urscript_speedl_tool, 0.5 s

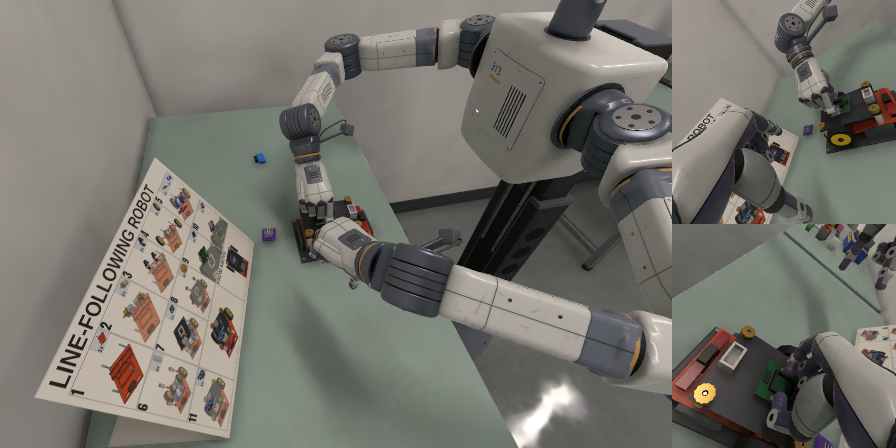R -5 578 561, 7 100 1, 26 -1 -97, 12, tips 18 27 107, 18 65 108, 6 45 63, -10 42 56, -22 42 51. L 20 470 356, -21 94 27, 56 34 -75, 66, tips 15 9 124, 15 -101 125, 6 -43 74, -10 -40 66, -21 -39 60. Base. Camera 657, 3 73 68, 100 -4 0

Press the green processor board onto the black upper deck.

speedl(in_tool([0.000, -0.002, -0.001, 0.00, 0.00, 0.00]), a=5) # right
rq_move(191) # right
set_thumb([-0.002, -0.026, 0.006]) # right
set_index([-0.003, 0.026, 0.003]) # right
set_middle([0.000, -0.001, 0.013]) # right
set_ring([0.000, -0.005, 0.005]) # right
set_little([0.001, -0.004, 0.005]) # right
speedl(in_tool([0.000, 0.000, 0.000, 0.00, 0.00, 0.00]), a=5) # left
rq_move(176) # left
set_thumb([0.002, -0.025, -0.034]) # left
set_index([0.002, 0.033, -0.036]) # left
set_middle([0.000, 0.000, 0.000]) # left
set_ring([0.000, 0.000, 0.000]) # left
set_little([0.000, 0.000, 0.000]) # left
set_base([0.000, 0.000, 0.000])
